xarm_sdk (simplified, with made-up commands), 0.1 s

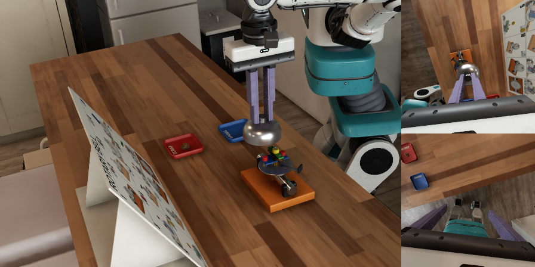R 304 19 1166, 0 0 -100, 0 -100 0, 128. L 295 584 1107, 1 0 -100, 93 37 1, 20. Base. Camera 310 1528 1616, 11 -86 -50, -99 -7 -9
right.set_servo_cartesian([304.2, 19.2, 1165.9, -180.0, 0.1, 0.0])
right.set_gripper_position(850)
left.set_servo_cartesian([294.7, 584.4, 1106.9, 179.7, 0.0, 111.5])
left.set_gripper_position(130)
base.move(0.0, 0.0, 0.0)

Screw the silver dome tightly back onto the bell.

right.set_servo_cartesian([304.1, 19.5, 1165.8, -180.0, 0.0, 0.0])
left.set_servo_cartesian([272.0, 582.7, 1101.9, 180.1, 0.2, 120.5])
left.set_gripper_position(1)
base.move(-0.1, 0.0, 0.0)
